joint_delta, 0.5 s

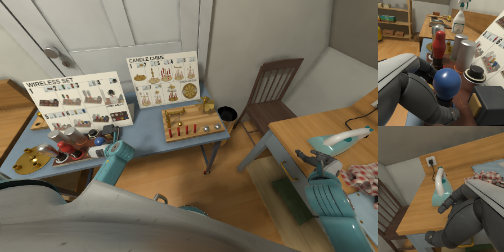R joints -11 33 -8 131 -23 -67 127, 450 -344 178, 81 21 -55, 25 -97 0, 25, tips 15 19 124, 15 75 126, 6 44 74. L joints -14 13 6 110 -45 -90 148, 299 511 60, 52 54 -66, 69 -72 -4, 52, tips 16 -12 124, 21 -80 125, 4 -80 125. Torso joints 358. Base. Camera 122 21 626, 58 17 -80, 28 -96 0

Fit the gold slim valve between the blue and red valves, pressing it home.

R500500500500500500500501t500500500i500500500m500500500 L444482474626469432468495t499496500i500503500m500503500 B500500500
